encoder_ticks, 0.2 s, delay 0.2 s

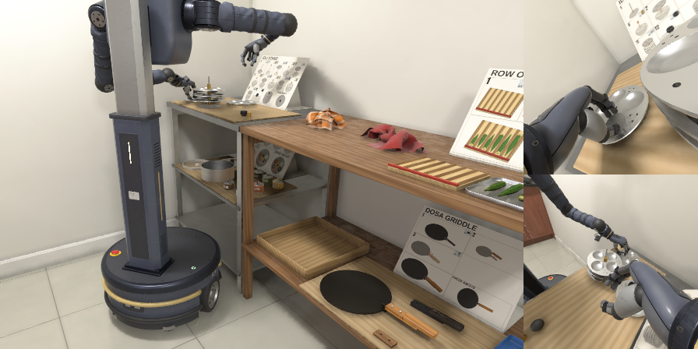R joints 84 54 -83 78 129 -84 -44, 505 -245 1085, -41 11 -91, 26 97 0, 29, tips 15 25 124, 23 69 125, 6 69 125, -10 40 66, -21 39 60. L joints 20 25 -39 98 -2 -43 39, 606 113 885, 42 -10 -90, -88 20 -43, 18, tips 14 -30 125, 24 -62 125, 6 -63 125, -10 -40 66, -22 -39 60. Torso joints 773. Base. Camera -1332 -841 1168, 91 26 -33, 28 -96 2
3000,2659,1101,2938,3517,1094,1545,29,15,25,124,23,69,125,6,69,125,-10,40,66,-21,39,60,2276,2335,1605,3163,2025,1557,2493,18,14,-30,125,24,-62,125,6,-63,125,-10,-40,66,-22,-39,60,773,0,0,2048

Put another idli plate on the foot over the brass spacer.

3000,2656,1101,2933,3517,1089,1539,28,15,25,124,24,69,125,6,69,125,-10,40,66,-21,39,60,2310,2356,1590,3191,2069,1518,2482,27,14,-24,126,24,-65,125,6,-66,125,-10,-40,66,-21,-39,60,773,0,0,2048
